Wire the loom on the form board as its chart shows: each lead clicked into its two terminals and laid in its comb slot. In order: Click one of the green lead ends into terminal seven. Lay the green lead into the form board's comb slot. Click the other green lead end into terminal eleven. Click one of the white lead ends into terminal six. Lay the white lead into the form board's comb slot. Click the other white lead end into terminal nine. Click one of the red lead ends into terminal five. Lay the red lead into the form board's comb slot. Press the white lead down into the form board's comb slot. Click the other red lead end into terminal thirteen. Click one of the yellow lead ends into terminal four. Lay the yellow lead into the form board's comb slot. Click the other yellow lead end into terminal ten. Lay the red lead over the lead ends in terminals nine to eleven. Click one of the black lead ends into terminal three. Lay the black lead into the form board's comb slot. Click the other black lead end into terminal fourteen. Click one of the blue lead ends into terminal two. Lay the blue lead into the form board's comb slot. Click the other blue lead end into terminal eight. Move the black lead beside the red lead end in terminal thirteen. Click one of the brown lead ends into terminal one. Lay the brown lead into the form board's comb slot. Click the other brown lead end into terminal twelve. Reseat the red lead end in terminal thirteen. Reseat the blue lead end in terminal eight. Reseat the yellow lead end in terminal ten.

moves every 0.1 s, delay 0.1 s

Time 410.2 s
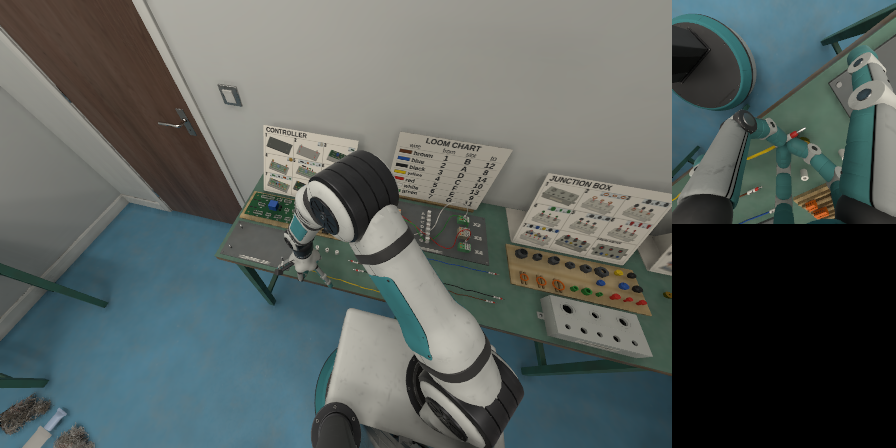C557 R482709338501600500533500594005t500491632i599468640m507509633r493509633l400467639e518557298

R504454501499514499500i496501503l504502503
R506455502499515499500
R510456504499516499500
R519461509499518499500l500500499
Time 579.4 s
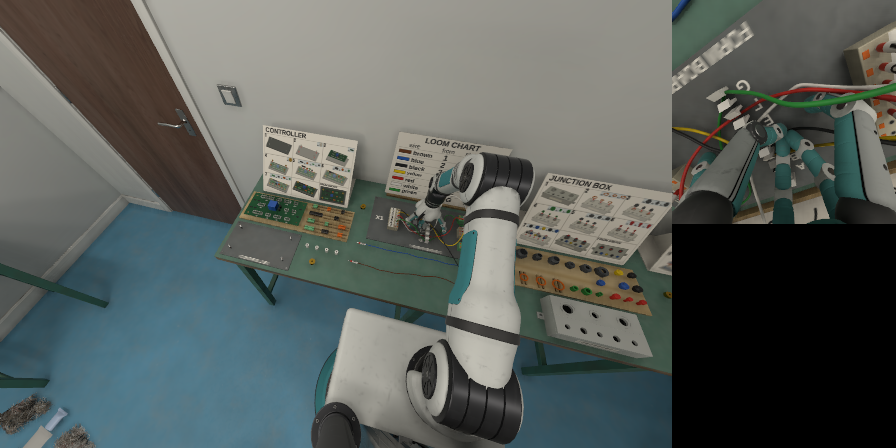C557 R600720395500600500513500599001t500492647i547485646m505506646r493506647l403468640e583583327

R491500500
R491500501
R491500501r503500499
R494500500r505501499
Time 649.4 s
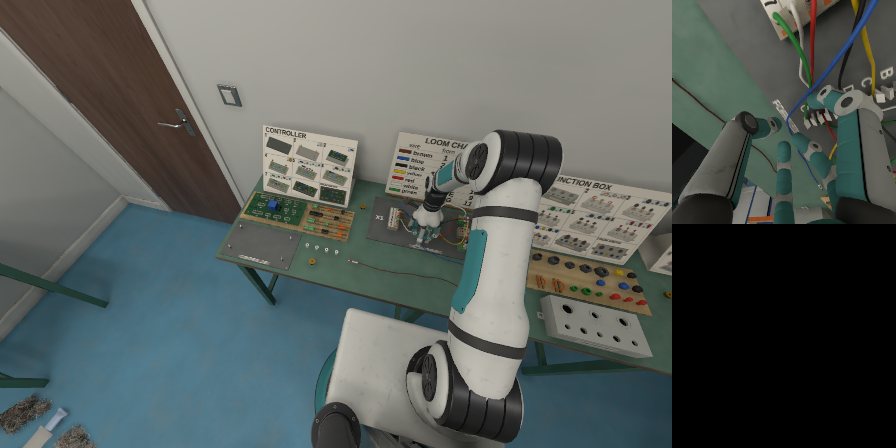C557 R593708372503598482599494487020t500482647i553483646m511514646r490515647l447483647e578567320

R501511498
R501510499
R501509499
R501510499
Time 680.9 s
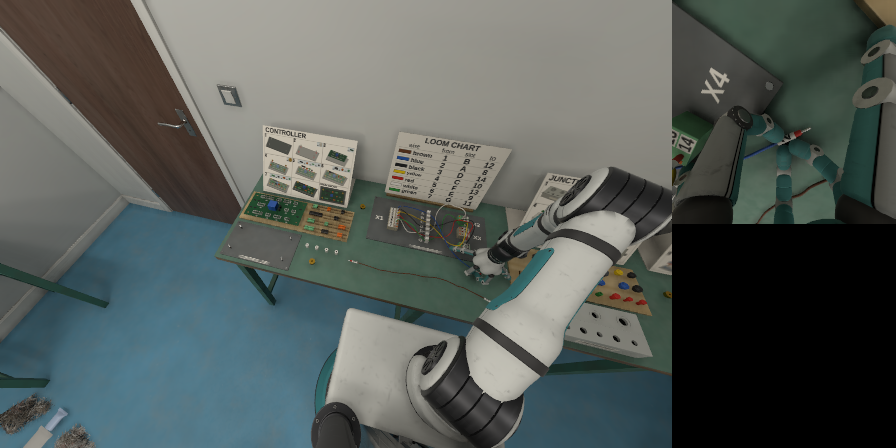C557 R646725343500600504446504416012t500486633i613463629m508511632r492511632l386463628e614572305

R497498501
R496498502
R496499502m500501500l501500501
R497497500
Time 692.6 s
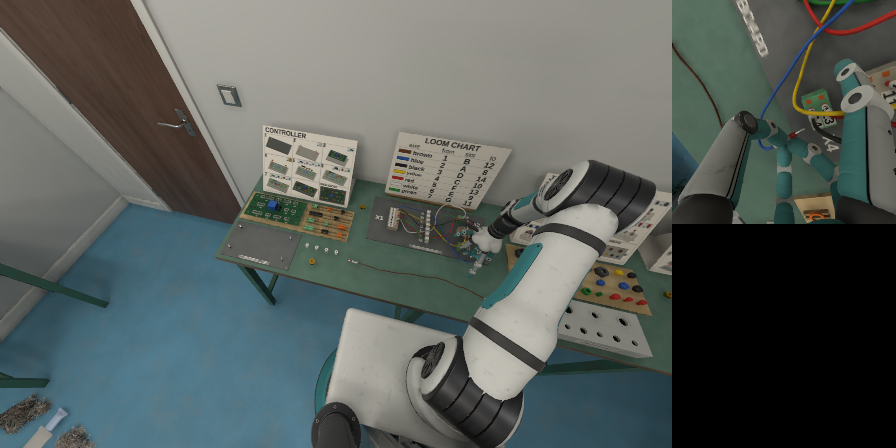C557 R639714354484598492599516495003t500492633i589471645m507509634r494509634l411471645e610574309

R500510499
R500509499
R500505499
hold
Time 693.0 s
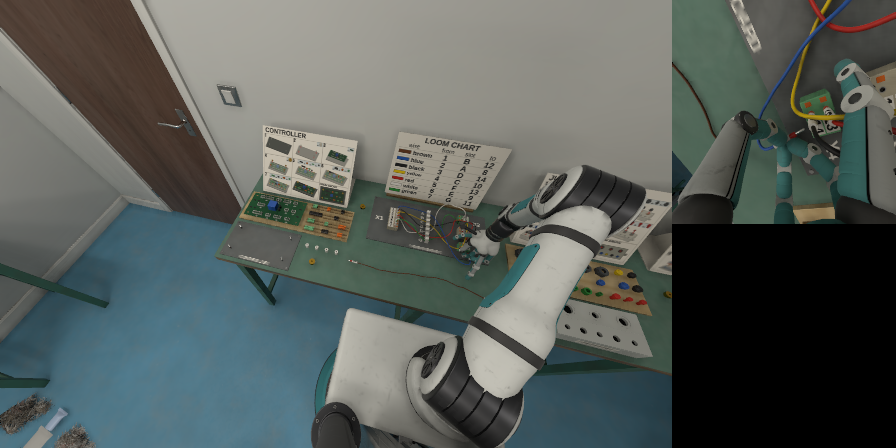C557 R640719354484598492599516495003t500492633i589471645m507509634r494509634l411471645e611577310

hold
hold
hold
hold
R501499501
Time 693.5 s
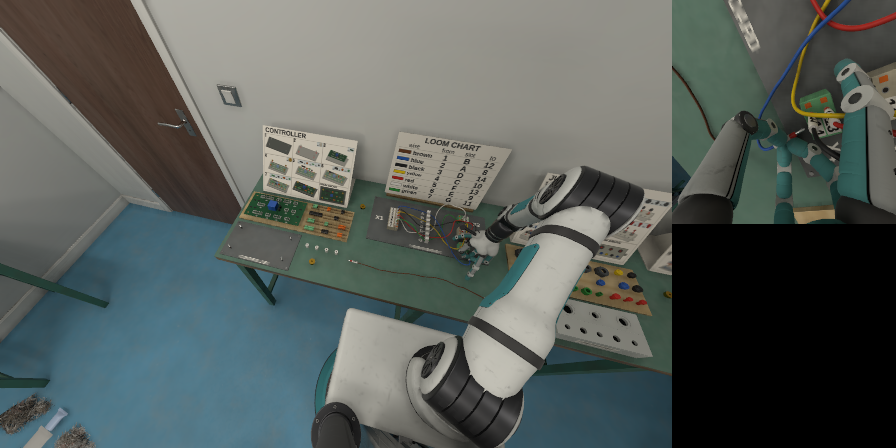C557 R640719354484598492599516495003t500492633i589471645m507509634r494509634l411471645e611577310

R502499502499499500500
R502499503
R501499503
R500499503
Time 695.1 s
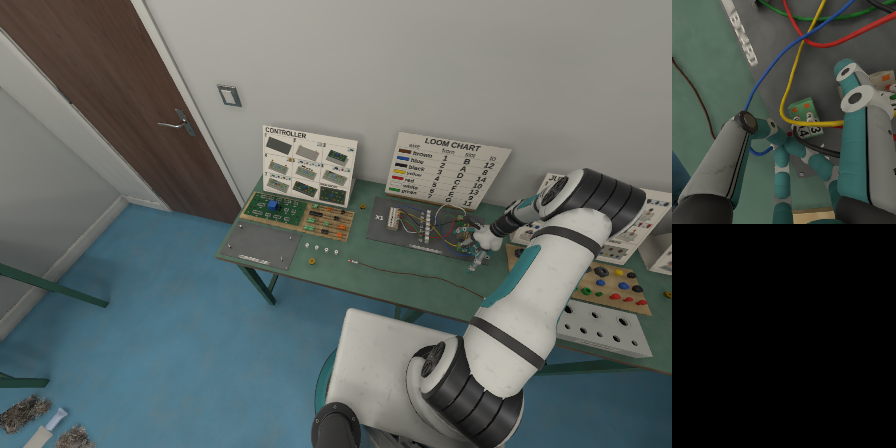C557 R640714359476597496597524496002t500492634i589471645m505506633r492507633l411471645e612577309

R502496503503501500500
R502497504503500500500
R501498504503500500500
R501498504
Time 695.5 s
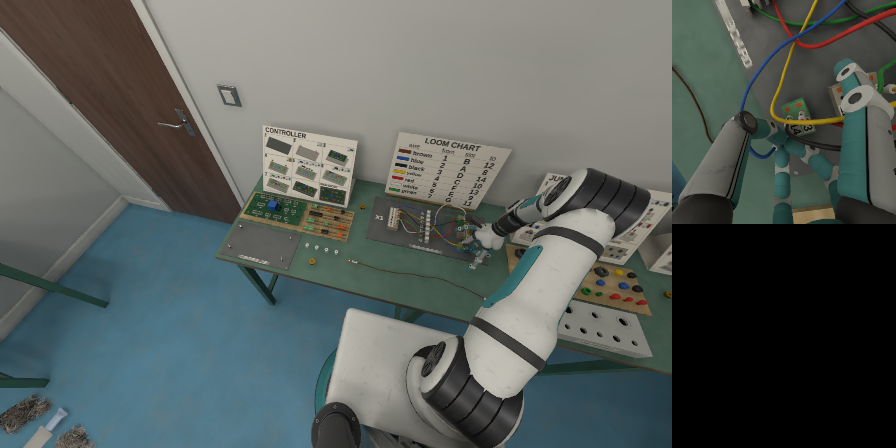C557 R641714361476597500597524497001t500492634i589471645m504504631r492507633l411471645e613577309

R501499503
hold
hold
hold
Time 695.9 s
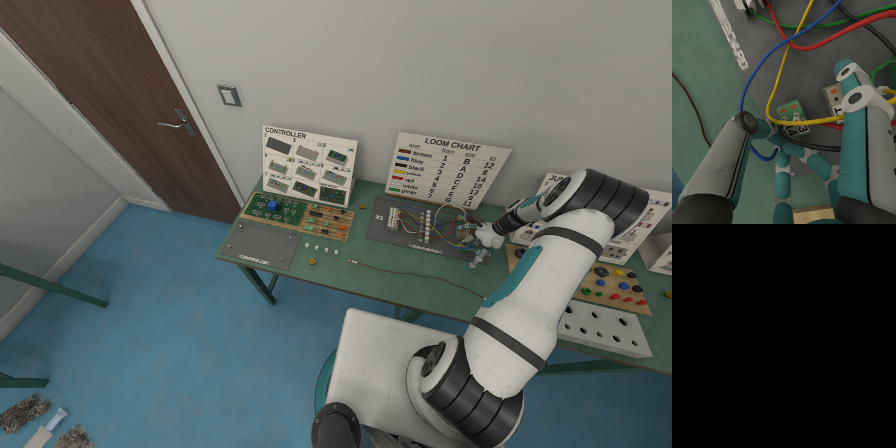C557 R641714362476597500597524497001t500492634i589471645m504504631r492508634l411471645e613577309

R500497496t500510491m496496496r508491492
R500495492t500511491
R500491489500499500500m496496495
R500488488
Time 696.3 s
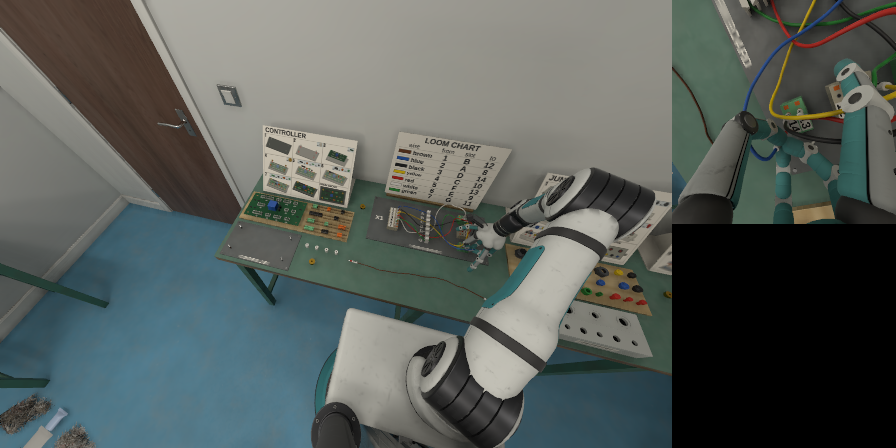C557 R641711359476597500597524497001t500492634i589471645m504504631r493509634l411471645e613575307

R500483488500498500500
R499480489500497499500
R495474494500496496500
R490470500500495494500
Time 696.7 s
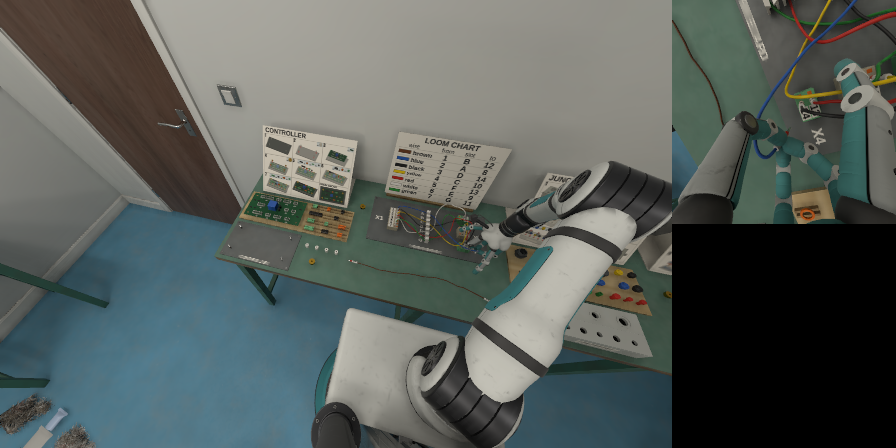C557 R640702356480598499598520502001t500492634i589471645m504504631r493509634l411471645e610567304

R487470506500494493500
R484473513500492493500
R482479525499490494500
R481486536497487494500
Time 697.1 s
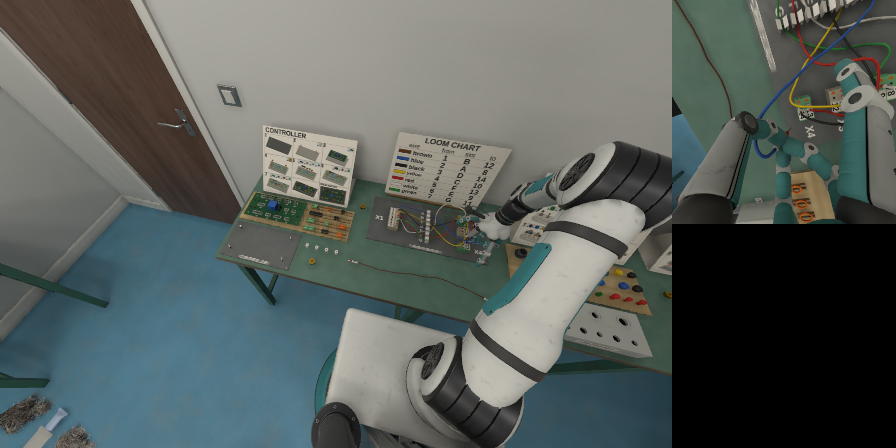C557 R634692364490599497598511515001t500492634i589471645m504504631r493509634l411471645e601558304

R482491542497485494500
R485494544498485495500
R494497543498485497500
R504500542498486498500
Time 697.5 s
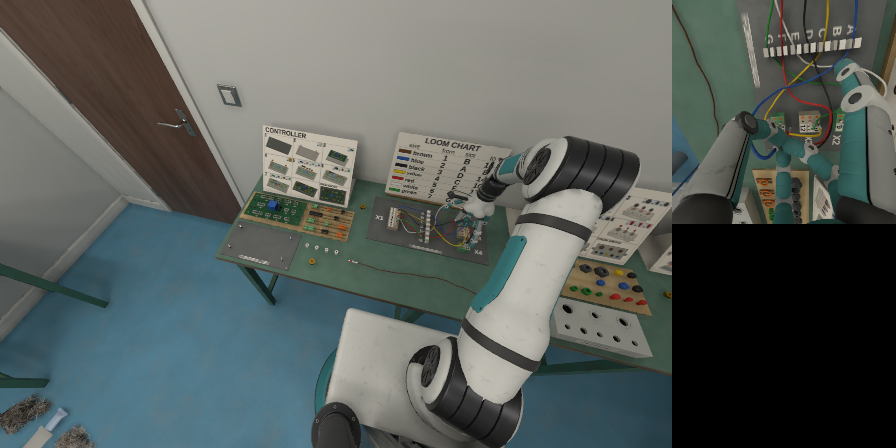C557 R629690380497600492594506534001t500492634i589471645m504504631r493509634l411471645e595565313

R511503541498487499500
R513504539498488499500
R514505532499489499500
R515506524499491499500
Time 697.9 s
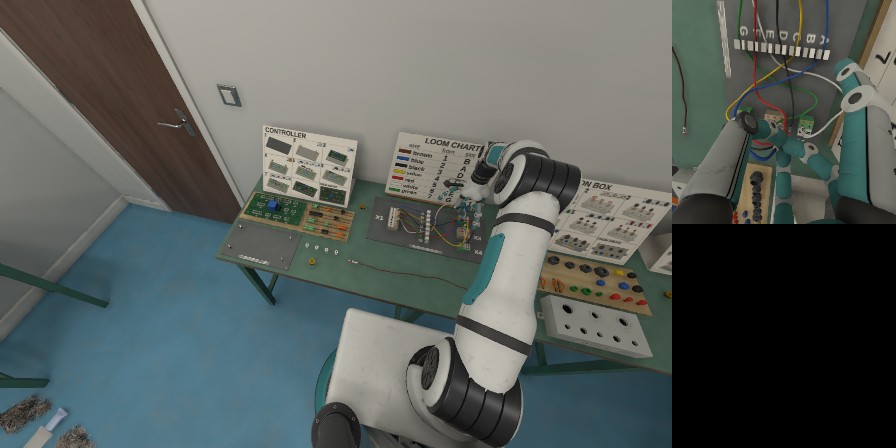C557 R634692397500599488586506550001t500492634i589471645m504504631r493509634l411471645e596583322

R517507517499492499500
R517507513500493499500
R511504507500496499500
hold
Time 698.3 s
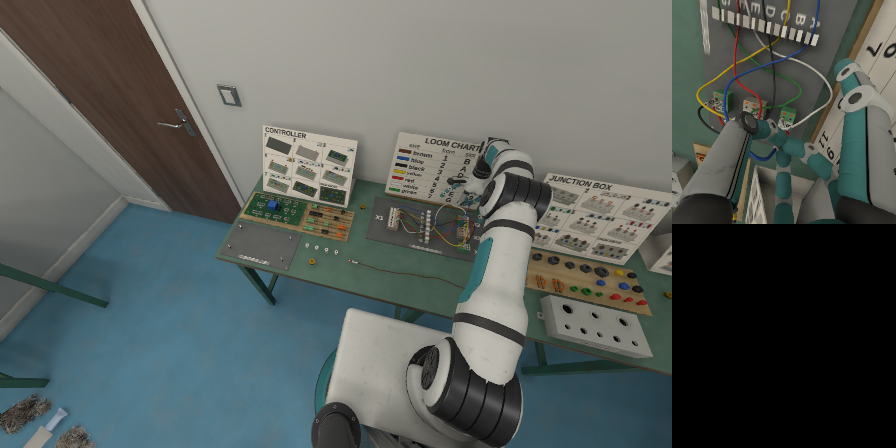C557 R640695403502599487581506558001t500493634i589471645m504504631r493509634l411471645e598596325

R500499499
hold
hold
R498499498 B500499500
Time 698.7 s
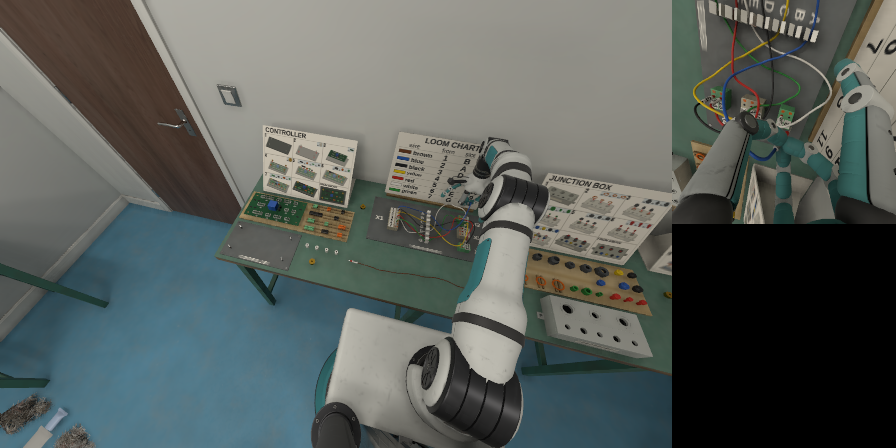C557 R641695403503599487581505558001t500493634i589471645m504504631r493509634l411471645e598596325

R496499498 B501497500
R494498498 B503494500
R492499498 B504492500
R490500497 B504490500
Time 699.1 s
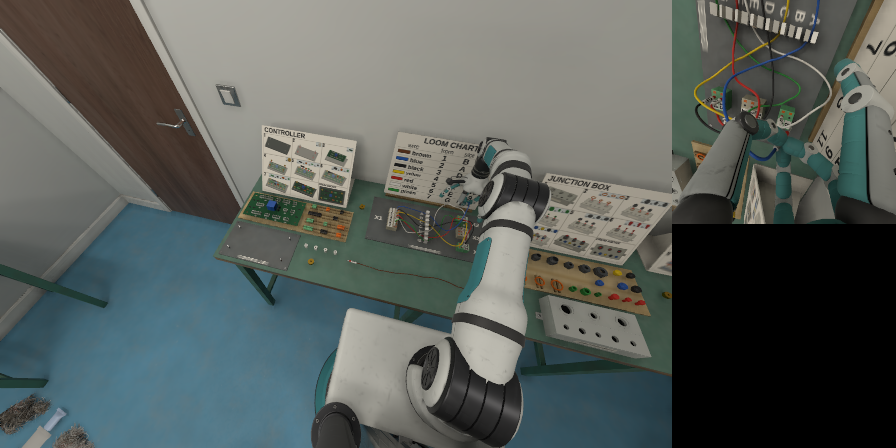C557 R638695403503599487581505558001t500493634i589471645m504504631r493509634l411471645e598594325

R488500496 B505488500
R487498496 B506487500
R487499497 B506487500
R485499497 B506486500
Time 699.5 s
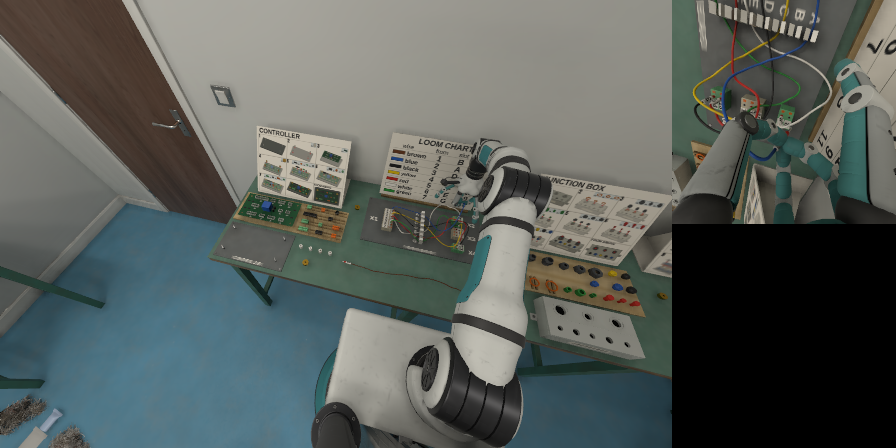C557 R633695402503599487581505558001t500493633i589471645m504504631r493509634l411471645e595589325

R484499496 B506486500
R486498496 B506486500
R487499497 B505487500
R488499497 B505488500
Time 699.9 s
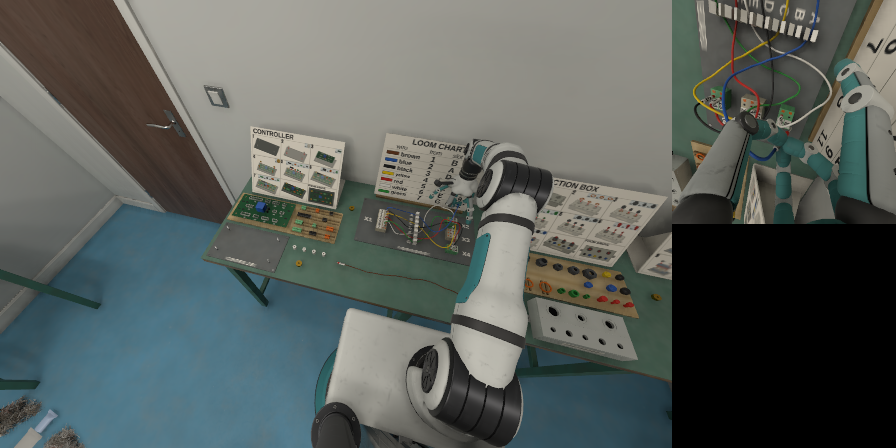C557 R626695401503599487581505558001t500493633i589471645m504504631r493509634l411471645e592585325

R489499497 B504489500
R491498498 B504491500
R493499497 B503493500
R496499498 B502496500
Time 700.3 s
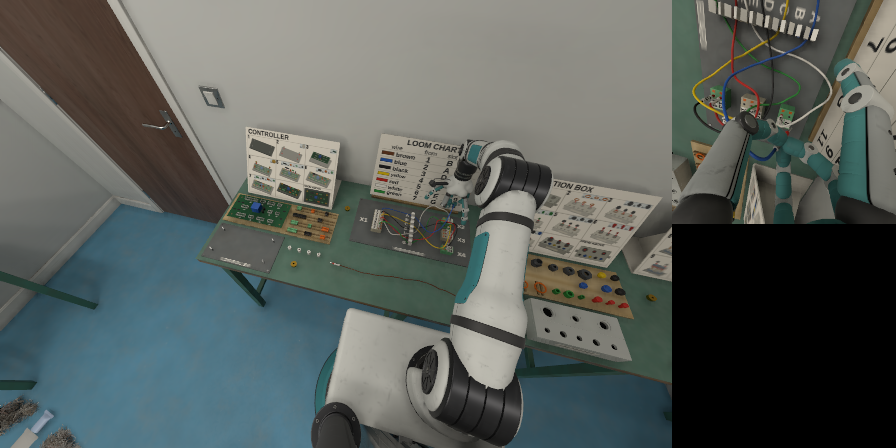C557 R622695400503599487581505558001t500493633i589471645m504504631r493509634l411471645e590583324

hold
R499499499
R499498499
hold
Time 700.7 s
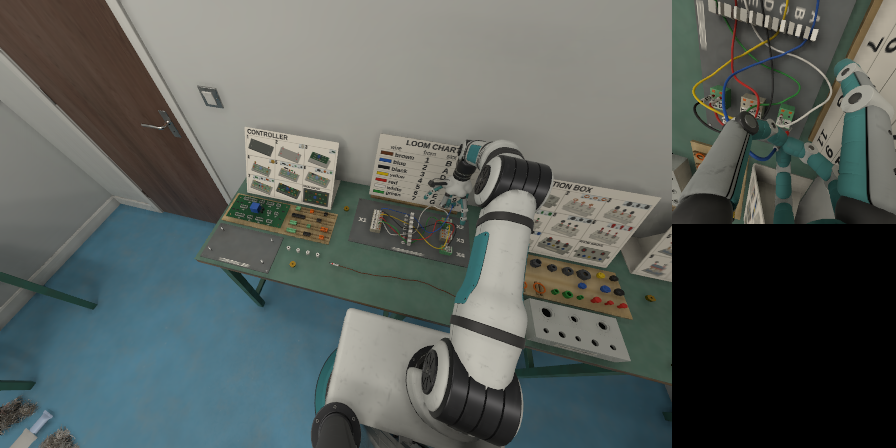C557 R622695400503599487581505558001t500493633i589471645m504504631r493509634l411471645e590583324

hold
hold
R510502497497500500500
R521504496493501499500
R526507495491502499500
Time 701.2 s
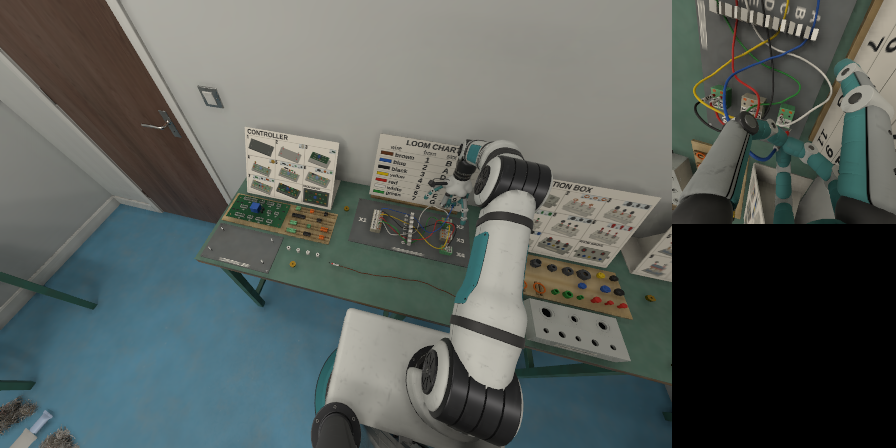C557 R626696400503598482581508558001t500493633i589471645m504504631r493509634l411471645e592588326

R524508495492501499500
R517511496495500499500
R509514497497500499500
R504517498
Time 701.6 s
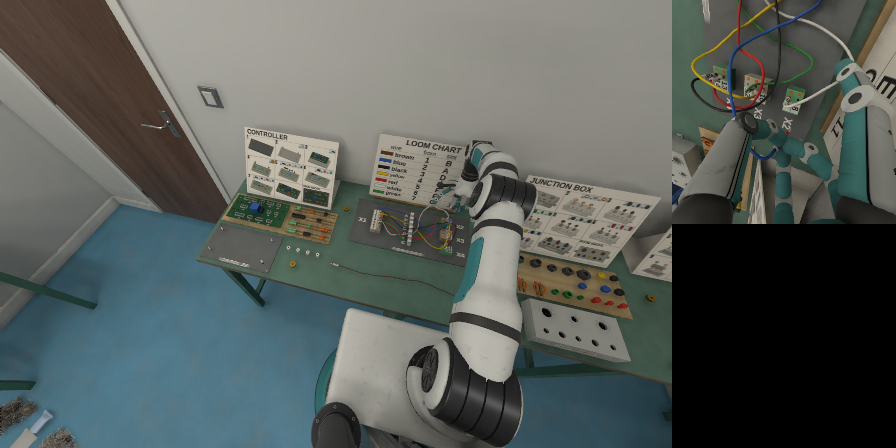C557 R633700398504596474582512556001t500493633i589471645m504504631r493509634l411471645e595601327

R501518499
R498516499
R496512500
R493507500
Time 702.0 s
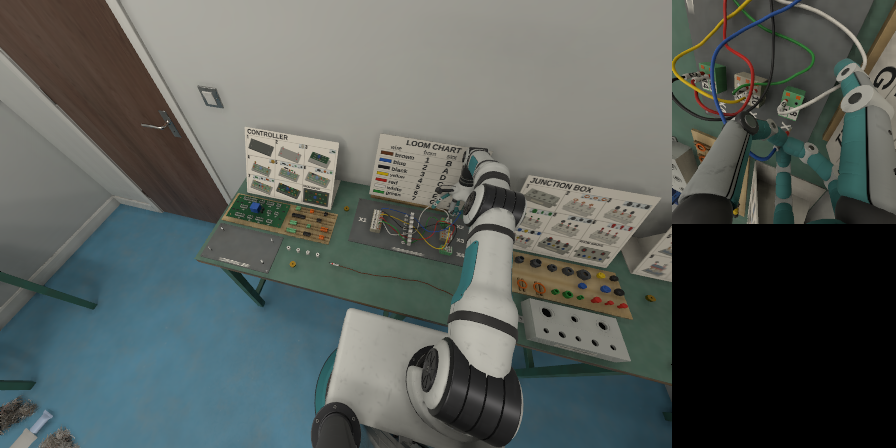C557 R633708399505596473582512556001t500493633i589471645m505504631r493509634l411471645e595607328

R491502500
R491499501
R491499501
R490499500
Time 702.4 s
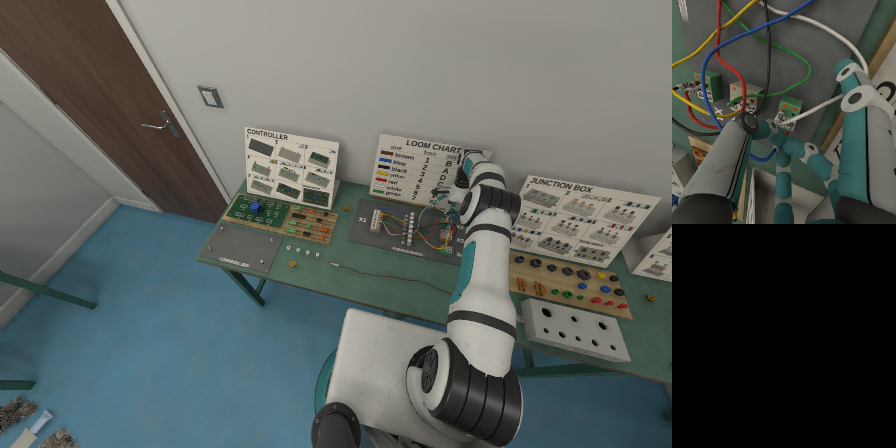C557 R630709399505596473582512556001t500493633i589471645m505504631r493509634l411471645e593607329

R491499500
R492499499
R492500498
hold
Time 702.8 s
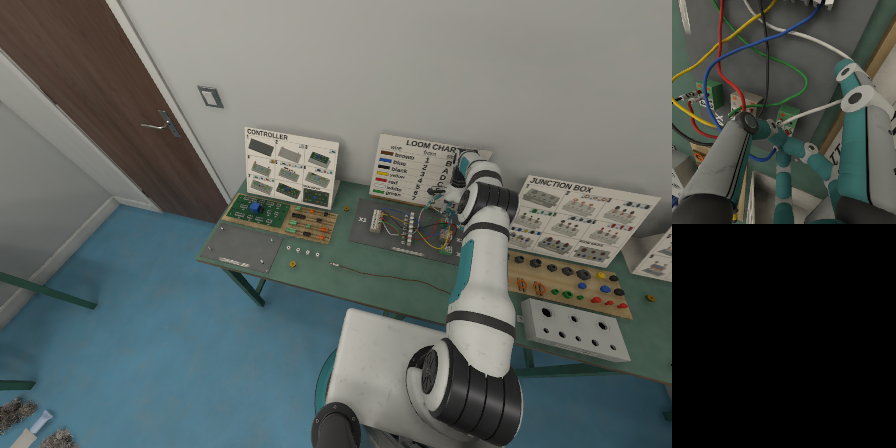C557 R626709399505596473582512556001t500493633i589471645m505504631r493509634l411471645e592605329

R498499499
hold
hold
R501502498
R503504497
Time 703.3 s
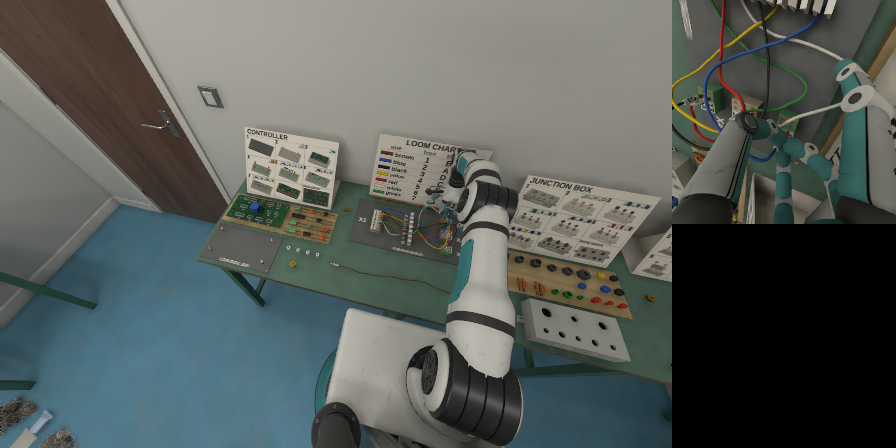C557 R625709400505596473582512556001t500493633i589471645m505504631r493509634l411471645e592605329

R504504497
R503504498
R503504498
R503504497
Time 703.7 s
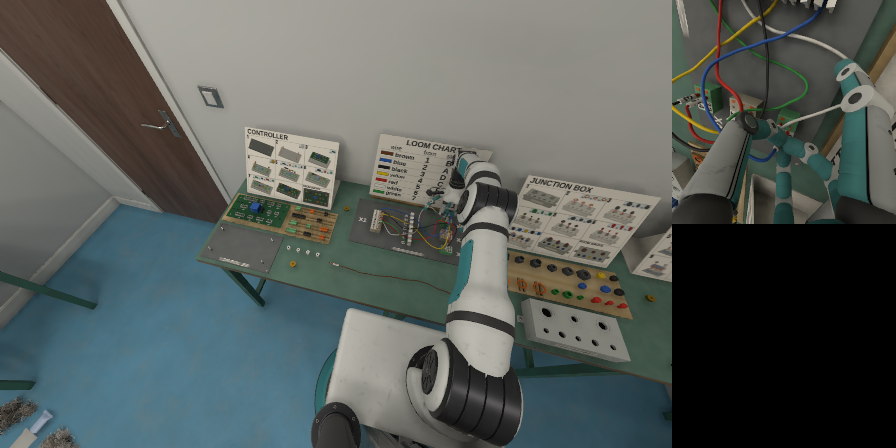C557 R627710399505596473582512556001t500493633i589471645m505504631r493509634l411471645e592607329

R502504497
R501504498
R500503500
R499502501
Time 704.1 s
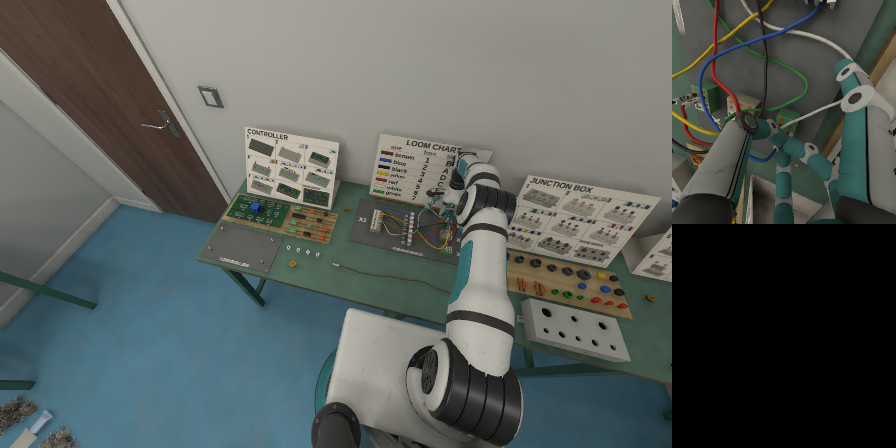C557 R627711400505596473582512556001t500493633i589471645m505504630r493509634l411471645e592608330

R499503501
R499503501
hold
hold
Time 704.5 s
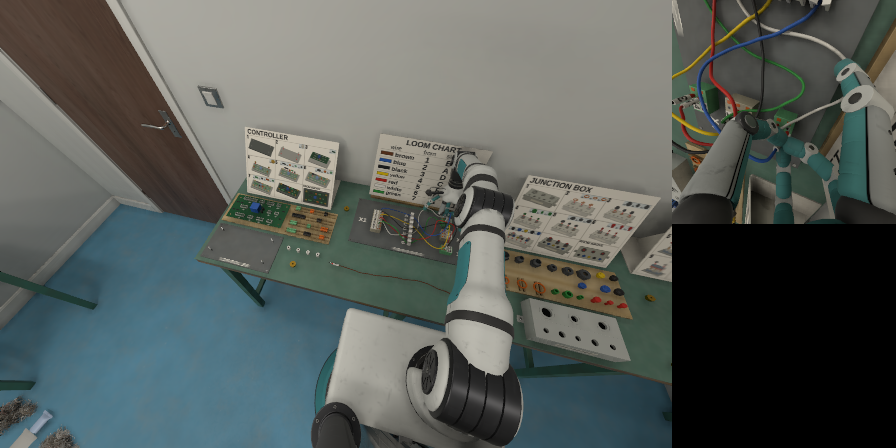C557 R626711401505596473582512556001t500493633i589471645m505504630r493509634l411471645e592610330

hold
hold
hold
R499499499
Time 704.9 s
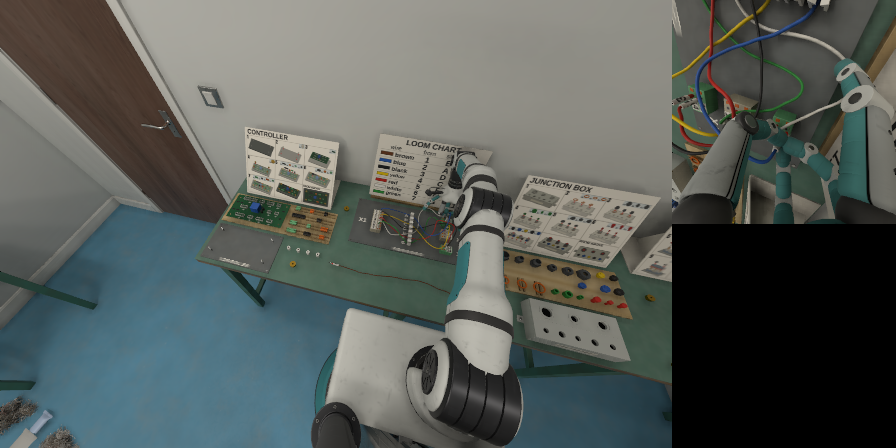C557 R626711401505596473582512556000t500493633i589471645m505504630r493509634l411471645e592610330

R499497499
R499495497
R499494496
R499495497
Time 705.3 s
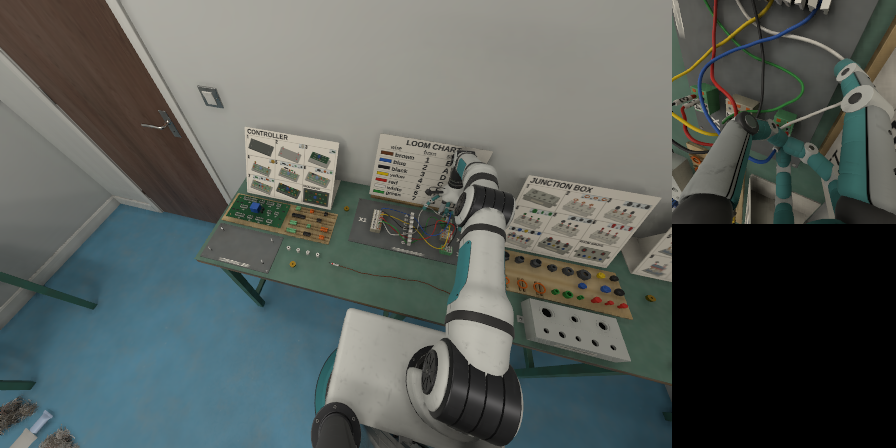C557 R626710400505596473582512556000t500493633i589471645m505504630r493509634l411471645e592607329

hold
R500499498
hold
hold
R501500497
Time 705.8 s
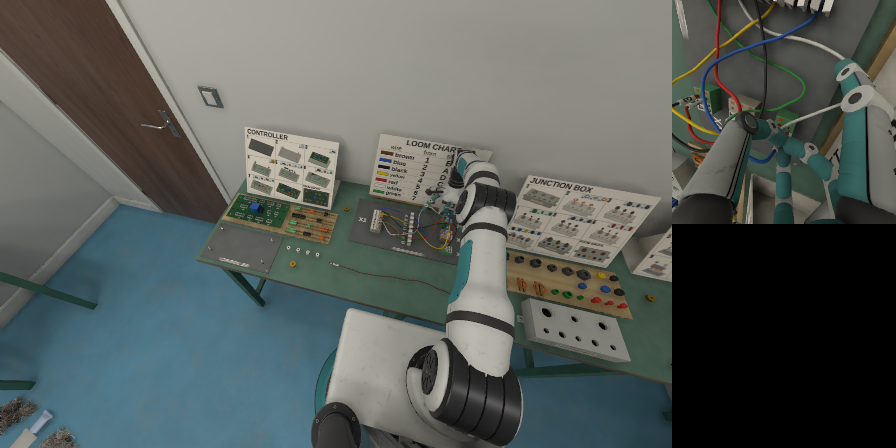C557 R626710400505596473582512556001t500493633i589471645m505504630r493509634l411471645e592606329

R502501497
R503502496
R503502496
R502501497
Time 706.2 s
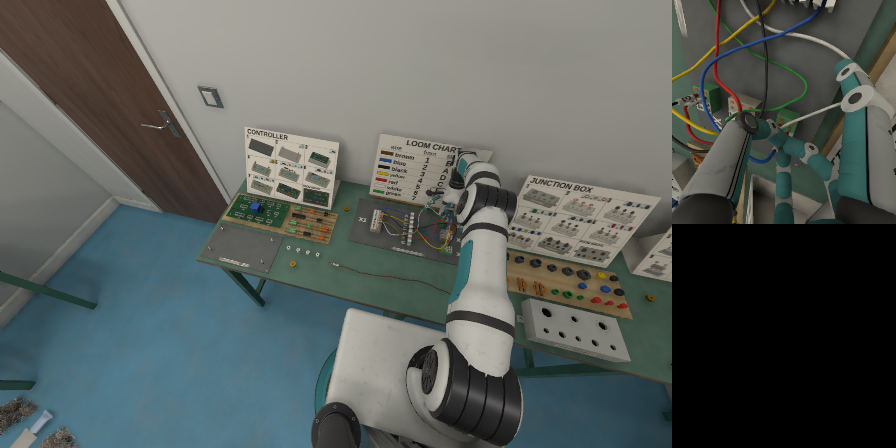C557 R627711399505596473582512556001t500493633i589471645m505504630r493509634l411471645e592606329

hold
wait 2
R501501498
R502501498
R502501498
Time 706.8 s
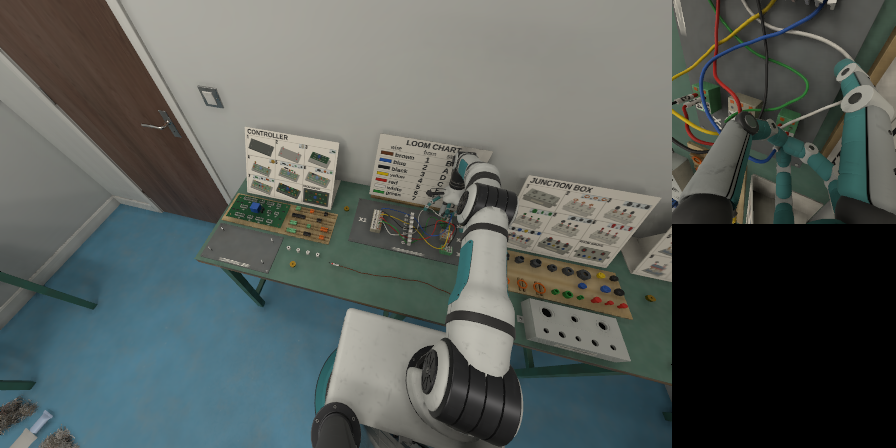C557 R627711399505596473582512556001t500493633i589471645m505504630r493509634l411471645e592607329

R502501498
R502502498
R501502498
R501502498
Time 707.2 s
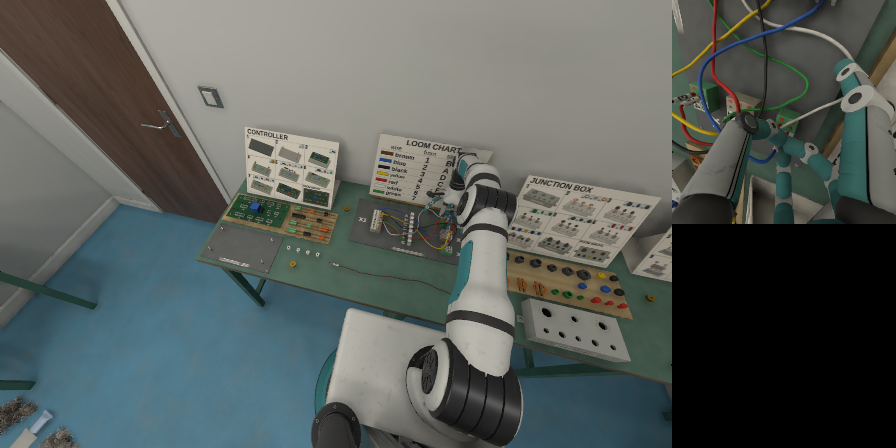C557 R627712399505596473582512556001t500493633i589471645m505504630r493509634l411471645e593608329

hold
R501502499
hold
hold
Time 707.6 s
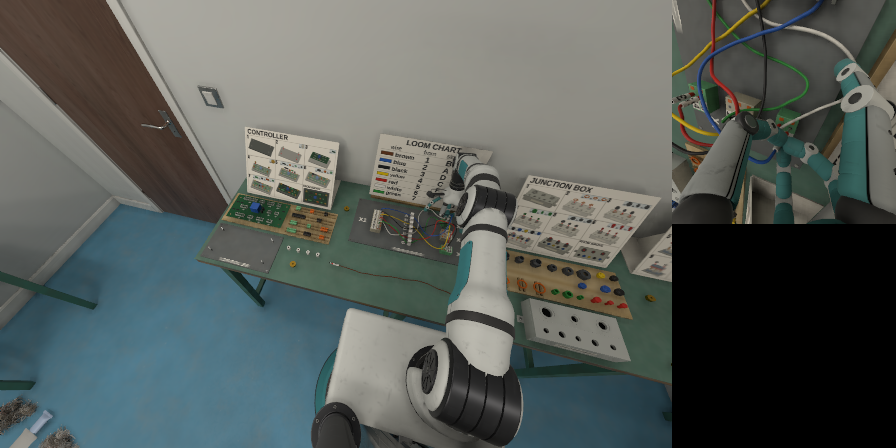C557 R628712399505596473582512556001t500493633i589471645m505504630r493509634l411471645e593608330

hold
hold
R500501499
R499501500
hold
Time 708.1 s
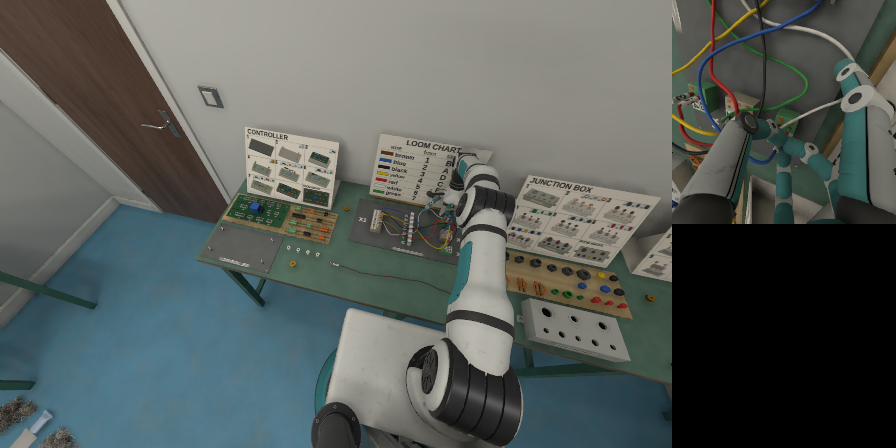C557 R627712400505596473582512556001t500493633i589471645m505504631r493509634l411471645e593609330

hold
hold
R500502500
R499502501
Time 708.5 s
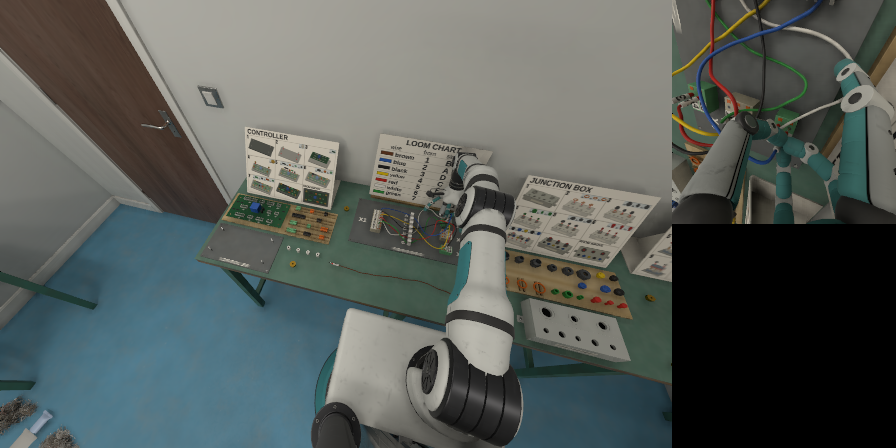C557 R627712400505596473582512556001t500493633i589471645m505504631r493509634l411471645e593609330

R499501501
R499501501
R499501501
R499501501
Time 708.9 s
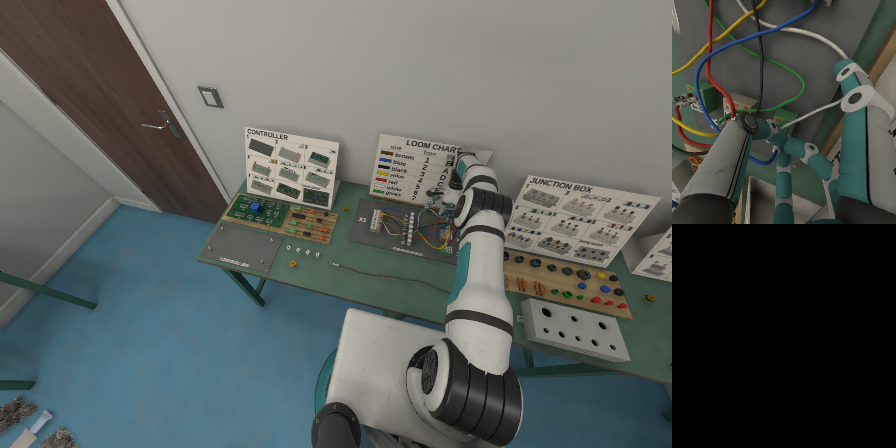C557 R627712401505596473582512556001t500493633i589471645m505504631r493509634l411471645e592611330

hold
hold
hold
Rt500514487i501500500m493493492r510487487
R500501499m493492492r510486487
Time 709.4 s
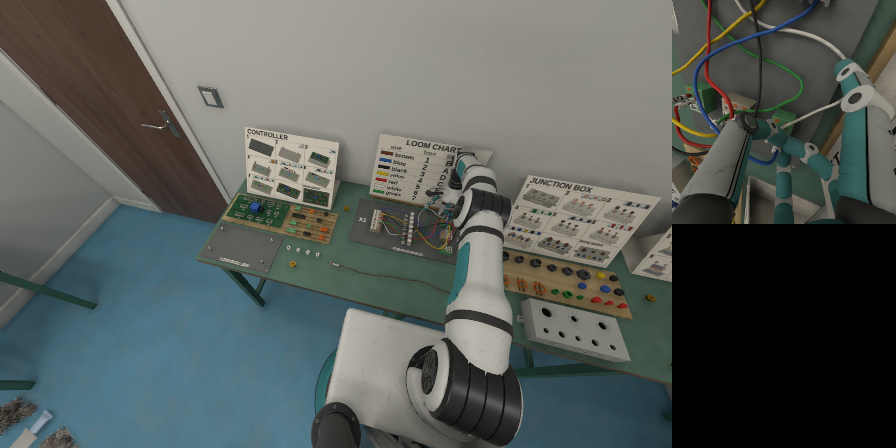C557 R627712401505596473582512556001t500493633i589471645m505504631r493509634l411471645e592611330

R500503499t500515486r510486486
R500505499i499500500m493492491
R500506499
R500507499
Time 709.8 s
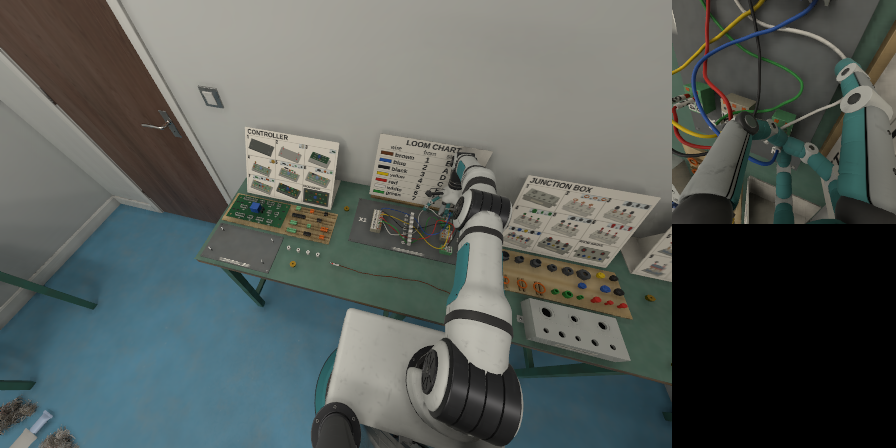C557 R627713401505596473582512556001t500493633i589471645m505505631r493509634l411471645e592612330

R500508499
hold
R500505499
hold
R500504498
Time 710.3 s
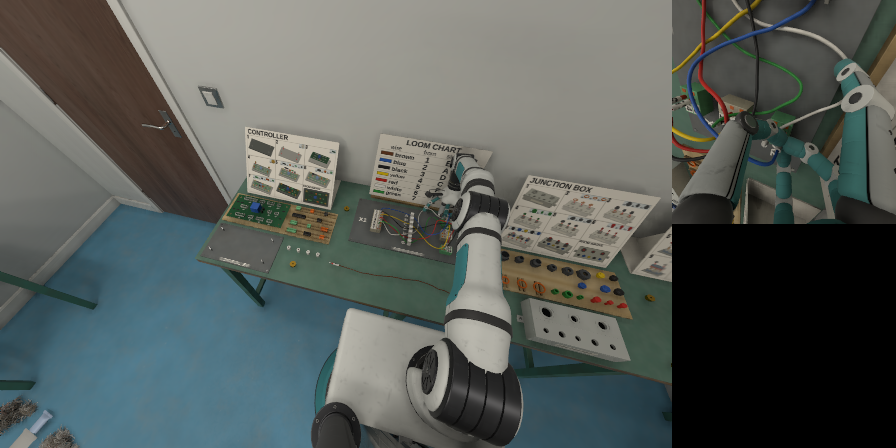C557 R627714401505596473582512556001t500493633i589471645m505504630r493509634l411471645e592614330

hold
hold
R501504498
hold
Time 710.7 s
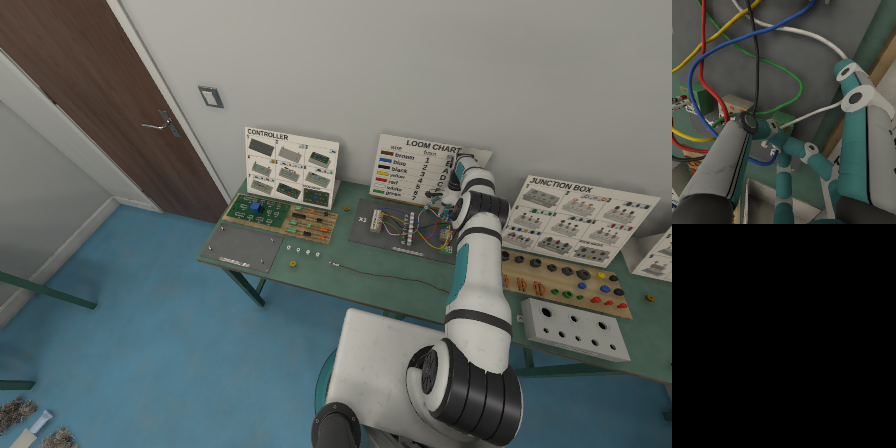C557 R627714401505596473582512556001t500493633i589471645m505504630r493509634l411471645e592613330

hold
R500504499
hold
hold
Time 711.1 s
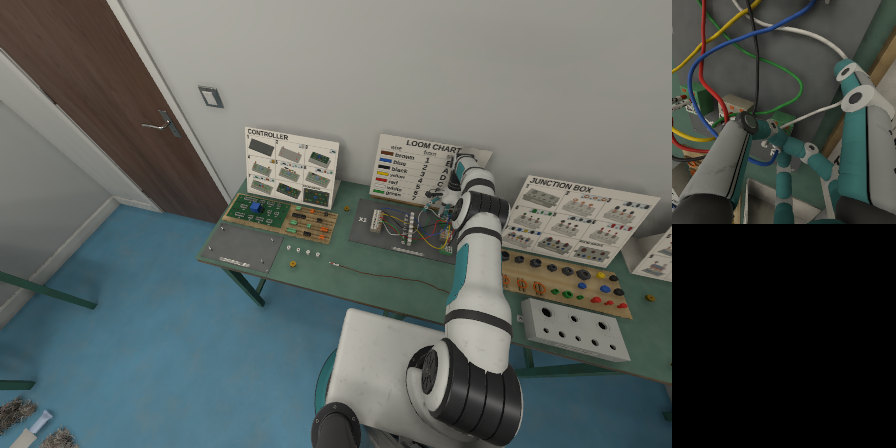C557 R627714401505596473582512556001t500493633i589471645m505504630r493509634l411471645e592613330

R500505498
hold
R500504499
R500502499
R500499499
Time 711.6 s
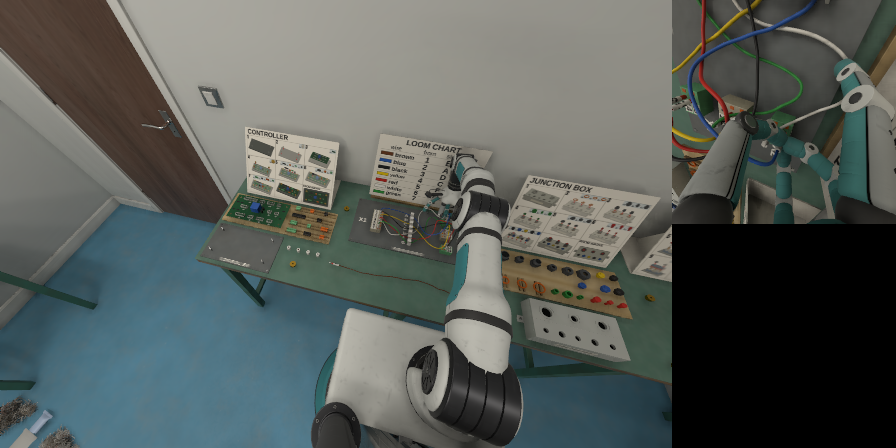C557 R627714401505596473582512556001t500493633i589471645m505504630r493509634l411471645e592613330

R501497499
hold
hold
Rt500513488i503499499m494493493r509487488l498499499
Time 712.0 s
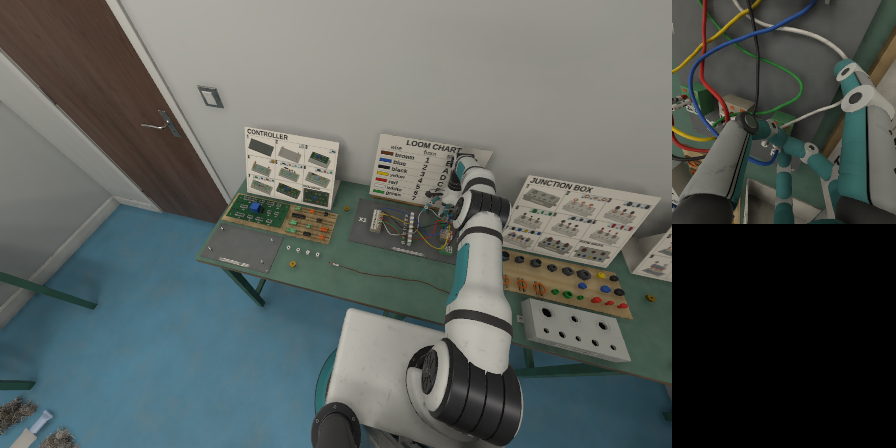C557 R627714400504596473582512556001t500493633i589471645m505504631r493509634l411471645e592612330

Rt500505493i512496494m497498497r505493492l491497495
R500496499t500497498i514495492m502505501r500500497l483494490
R500493499t500494499i516495489m503507502r498502498l485495491
R500489499t500493500i512496491r498502499l488496492
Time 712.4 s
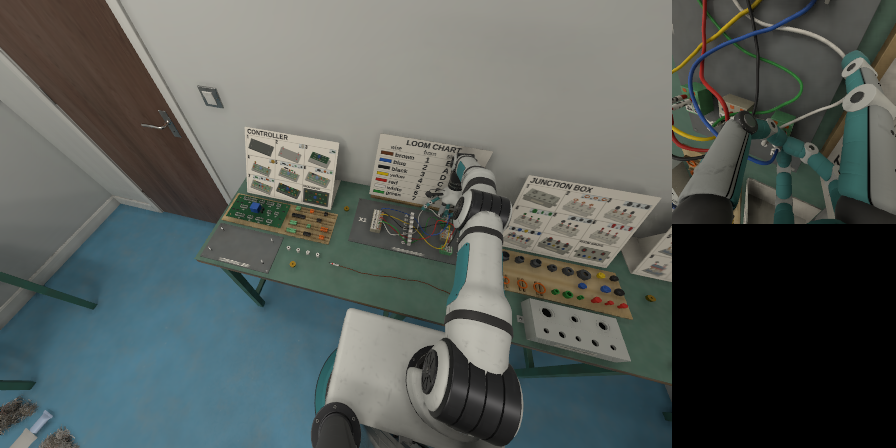C557 R627713400505596473582512556003t500491632i601467639m506506630r493510633l399467638e592611329

R500488498t500495501i510497492m502504502l491497492
R500486498t500499501r500501500
R500485498
R499490498t500501500l498500498
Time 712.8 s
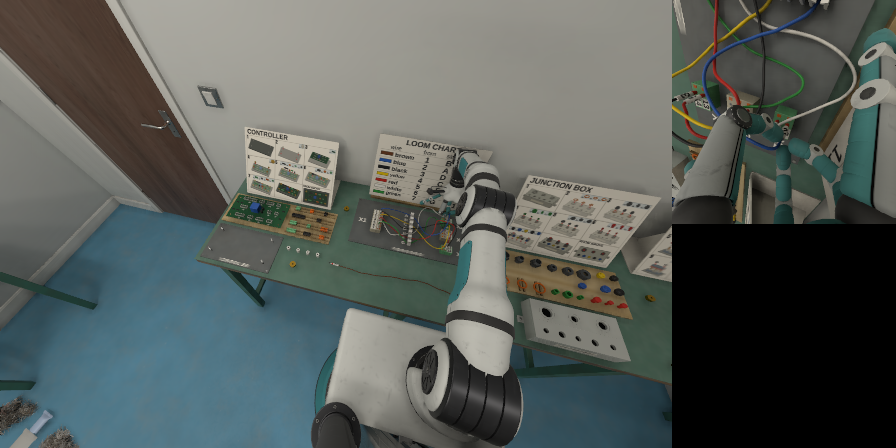C557 R627707401505596473582512556012t500486633i612463630m508511633r492511633l391464633e592606329

R500496498
Rl498499498
Rl496498496
hold
Rl497499498
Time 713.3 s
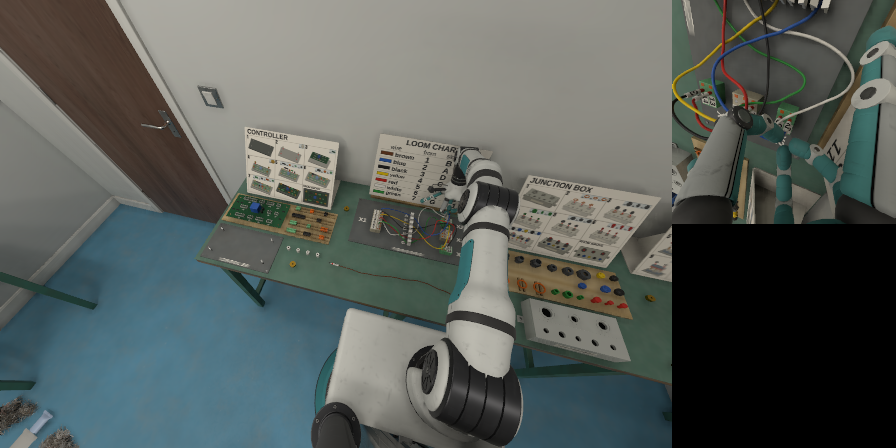C557 R627706400505596473582512556012t500486633i612463630m508511633r492511633l391464633e592605329

R500499498l497500497
Rl497499497
R500499498
hold
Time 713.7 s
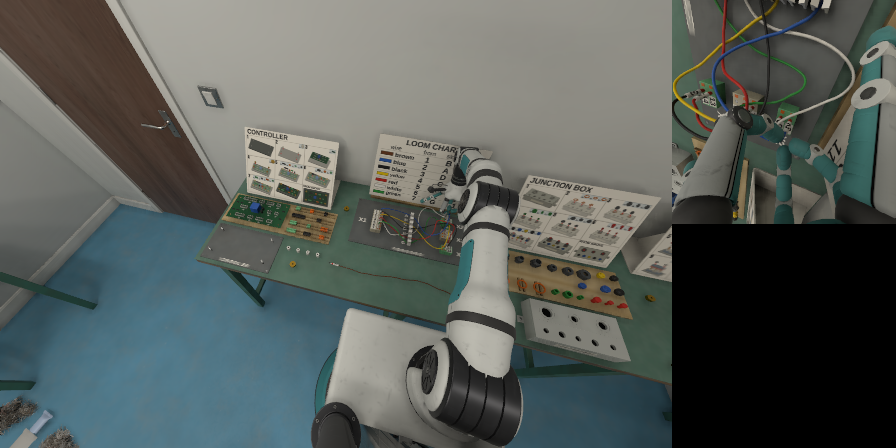C557 R627706400505596473582512556012t500486633i612463630m508511633r492511633l388463629e592605329

hold
R500484498t500498500m501502500r499501500
R499470497t500497500m502503500r498502500
R497462495503496501500
